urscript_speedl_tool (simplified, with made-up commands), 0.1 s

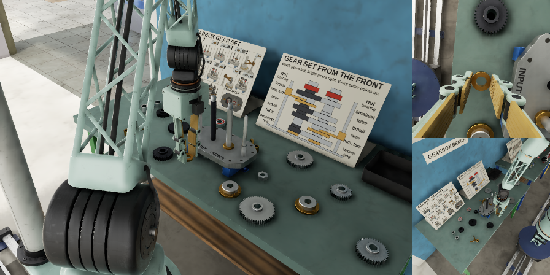R -60 718 996, 0 100 1, 68 0 73, 36. Camera 798, 0 55 83, 100 0 0

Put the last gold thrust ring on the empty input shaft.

speedl(in_tool([0.004, 0.074, -0.231, 0.00, 0.00, 0.00]), a=5)
rq_move(216)
